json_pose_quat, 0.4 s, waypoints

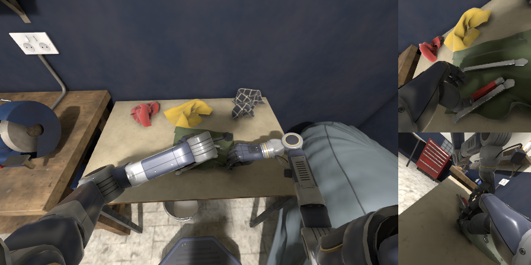R 411 -146 823, 0 53 -85, 2 85 53, 0, tips 16 47 123, 22 58 126, 4 44 124, -13 47 122, -28 49 109. L 466 -2 844, 0 0 -100, -94 -33 0, 36, tips 15 -22 124, 21 -72 126, 4 -73 126, -13 -73 121, -28 -74 109. Base. Head -3 50. Camera 110 -5 1402, 64 -3 -77, -5 -100 0
{"right": {"position": [0.411, -0.146, 0.823], "rotation": [0.000, -0.009, -0.962, -0.273], "gripper": 0.000, "thumb": [0.016, 0.047, 0.123], "index": [0.022, 0.058, 0.126], "middle": [0.004, 0.044, 0.124], "ring": [-0.013, 0.047, 0.122], "little": [-0.028, 0.049, 0.109]}, "left": {"position": [0.466, -0.002, 0.844], "rotation": [0.001, -0.816, 0.578, 0.002], "gripper": 0.036, "thumb": [0.015, -0.022, 0.124], "index": [0.021, -0.072, 0.126], "middle": [0.004, -0.073, 0.126], "ring": [-0.013, -0.073, 0.121], "little": [-0.028, -0.074, 0.109]}, "base": [0.000, 0.000, 0.000], "head": [-0.054, 0.872]}

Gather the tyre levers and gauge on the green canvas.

{"right": {"position": [0.411, -0.146, 0.824], "thumb": [0.018, 0.065, 0.115], "index": [0.020, 0.045, 0.121], "middle": [0.004, 0.041, 0.122], "ring": [-0.013, 0.048, 0.122], "little": [-0.028, 0.050, 0.109]}, "left": {"position": [0.464, -0.007, 0.830], "rotation": [-0.003, -0.827, 0.562, 0.001], "thumb": [0.015, -0.021, 0.124], "little": [-0.028, -0.075, 0.109]}}
